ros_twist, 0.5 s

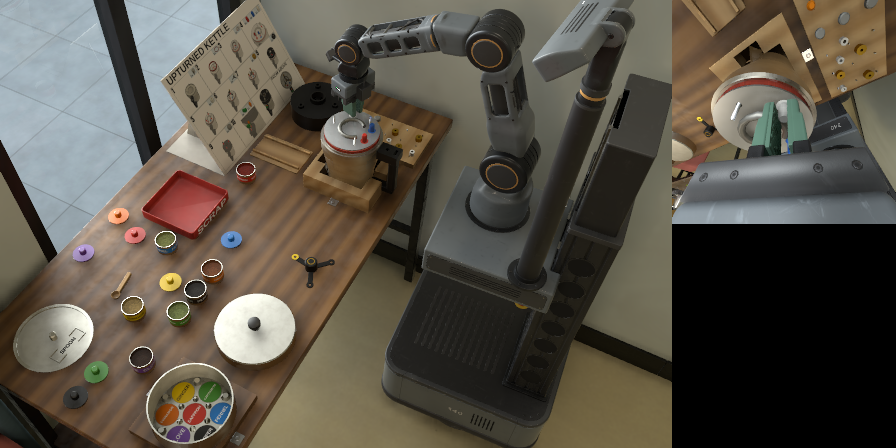R 465 -25 204, 0 0 -100, -40 -92 1, 11. Base. Camera -59 1211 1420, 26 -57 -78, -91 -42 0

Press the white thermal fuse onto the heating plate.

twist: {linear: {x: 0.000, y: 0.000, z: -0.006}, angular: {x: 0.00, y: 0.00, z: 0.00}}
gripper: {position: 0.026}
cmd_vel: {linear: {x: 0.000, y: 0.000}, angular: {z: 0.000}}
